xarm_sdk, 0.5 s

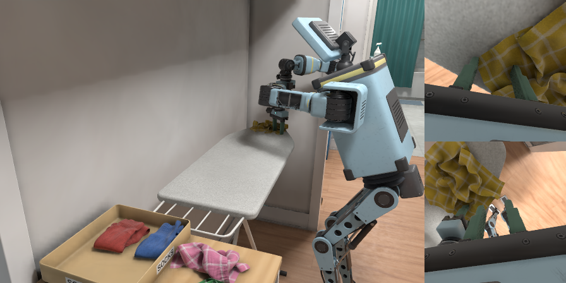R 480 -269 1032, -1 0 -100, -41 -91 0, 33. L 453 -130 892, 0 0 -100, 86 -51 0, 55. Base. Camera -264 1605 1466, 53 -79 -33, -83 -55 -1
right.set_servo_cartesian([480.1, -269.0, 1031.9, 179.8, 0.6, -24.2])
right.set_gripper_position(258)
left.set_servo_cartesian([452.6, -129.9, 892.5, -179.9, 0.3, 59.1])
left.set_gripper_position(425)
base.move(0.0, 0.0, 0.0)

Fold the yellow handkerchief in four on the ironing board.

right.set_servo_cartesian([480.6, -269.4, 1031.2, 179.8, 0.6, -24.2])
left.set_servo_cartesian([461.5, -134.5, 889.5, -179.9, 0.5, 59.1])
left.set_gripper_position(265)
base.move(0.1, 0.1, 0.0)
